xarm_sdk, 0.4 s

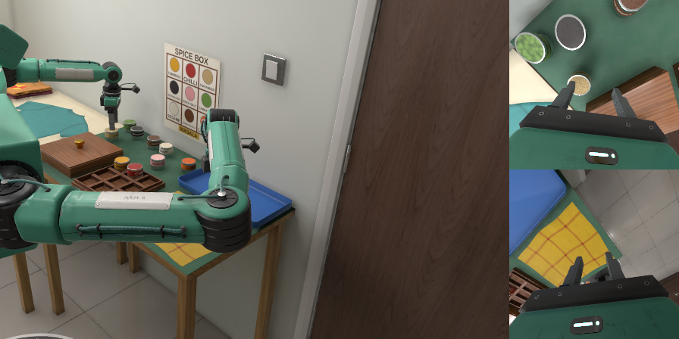R 567 -199 178, -1 0 -100, -27 -96 1, 44. L 575 579 87, -1 -1 -100, -49 -87 1, 72. Camera -32 -1078 814, 56 69 -46, 80 -59 10
right.set_servo_cartesian([566.6, -199.4, 177.7, 179.7, 0.2, -15.8])
right.set_gripper_position(337)
left.set_servo_cartesian([575.0, 579.2, 87.5, 179.4, 0.2, -29.2])
left.set_gripper_position(554)

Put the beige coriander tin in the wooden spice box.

right.set_servo_cartesian([566.8, -199.4, 178.0, 179.7, 0.2, -15.8])
left.set_servo_cartesian([580.0, 614.4, 71.3, 179.8, 0.3, -29.2])
